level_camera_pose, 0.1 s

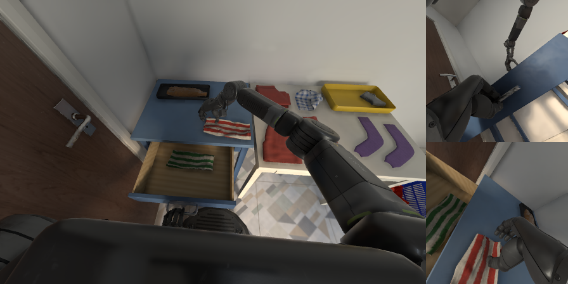R -18 542 485, 1 100 4, -95 0 31, 51, tips 15 14 124, 21 80 125, 4 80 126, -13 80 122, -28 83 109. L -138 685 84, 6 45 89, -5 89 -45, 0, tips 15 -41 124, 20 -50 126, 4 -46 123, -14 -49 122, -29 -54 108. Base. Head 5 55. Camera 1374, 0 84 54, 100 0 0
R495636371501600504405500531051t500500500i500500500m500500500r500500500l500500500 L466671271506545589495589455000t500500500i500500500m500500500r500500500l500500500 B500500500 E500500

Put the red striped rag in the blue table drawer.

R493636372501600506402500518051 L466671270507545589495589455000t502471486i499521490m501508495r501501499l501503499
